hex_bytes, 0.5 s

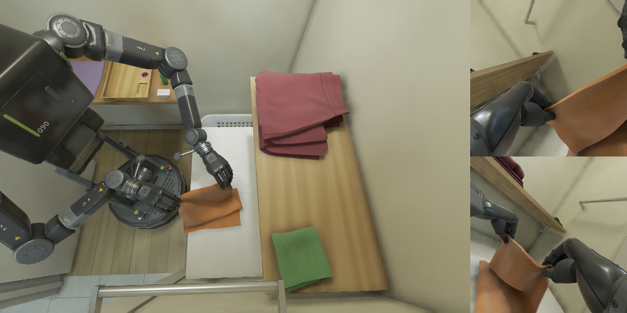R -195 818 160, 70 67 -25, 60 -74 -29, 0, tips 15 39 126, 21 54 126, 4 50 126, -12 48 122, -28 49 109. L -25 836 228, 42 70 -59, -41 72 57, 0, tips 15 -39 126, 22 -52 126, 3 -51 126, -13 -47 122, -27 -49 109. Base. Camera 987, 2 92 39, 100 -3 0

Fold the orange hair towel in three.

7FFA0170B85A7248D7FFF8008008008008008008008008008008008008008008007DA4FE7267D284F843FFF800800800800800800800800800800800800800800800800800800
